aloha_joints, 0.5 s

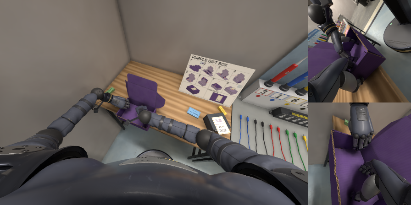R joints 29 3 -76 83 0 -63 52, 416 132 17, 0 0 -100, 88 47 0, 68, tips 14 5 125, 21 89 125, 4 87 125, -13 91 121, -28 91 109. L joints 17 42 -30 79 89 -67 -116, 478 262 31, 36 -12 -92, 32 95 0, 3, tips 15 -40 122, 20 -58 124, 4 -59 122, -13 -60 121, -28 -63 108. Torso joints 827. Base. Head 5 59. Camera 115 5 723, 52 5 -85, 9 -100 0
[0.300, 0.735, -0.524, 1.372, 1.553, -1.168, -2.027, 0.04, 0.015, -0.040, 0.122, 0.020, -0.058, 0.124, 0.004, -0.059, 0.122, -0.013, -0.060, 0.121, -0.028, -0.063, 0.108, 0.500, 0.052, -1.326, 1.451, 0.003, -1.104, 0.909, 0.71, 0.014, 0.005, 0.125, 0.021, 0.089, 0.125, 0.004, 0.087, 0.125, -0.013, 0.091, 0.121, -0.028, 0.091, 0.109, 0.827, 0.000, 0.000, 0.000, 0.087, 1.027]

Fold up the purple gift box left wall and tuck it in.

[0.302, 0.726, -0.528, 1.357, 1.551, -1.167, -2.032, 0.08, 0.015, -0.038, 0.122, 0.019, -0.061, 0.124, 0.004, -0.061, 0.122, -0.013, -0.063, 0.121, -0.028, -0.065, 0.108, 0.493, 0.052, -1.331, 1.429, 0.000, -1.089, 0.913, 0.73, 0.015, 0.004, 0.125, 0.021, 0.089, 0.125, 0.004, 0.089, 0.125, -0.012, 0.090, 0.121, -0.028, 0.092, 0.109, 0.826, 0.000, 0.000, 0.000, 0.088, 1.026]
